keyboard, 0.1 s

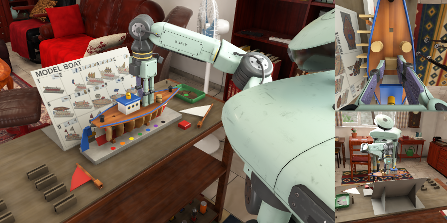R -73 458 861, 1 100 -1, 71 -1 -70, 29. Base. Camera 653, 1 51 86, 100 -2 0

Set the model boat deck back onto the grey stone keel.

> a7 w15 x29
